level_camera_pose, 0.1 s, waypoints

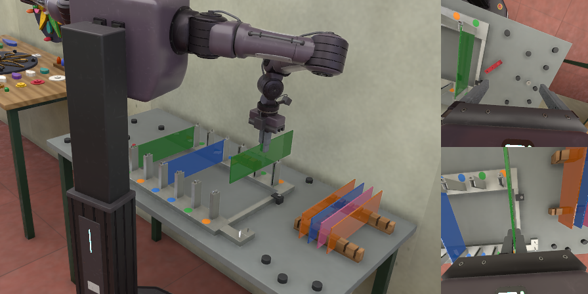R 179 671 1395, 0 100 0, 72 -1 -69, 4. L -371 624 1785, 0 100 0, -86 0 51, 110. Base. Camera 891, 2 44 90, 100 -6 0
R545668599500600500572499431004 L407656696500600500414500551110 B500500500

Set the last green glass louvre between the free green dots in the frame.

R524669610500600500572500431000 B501501500
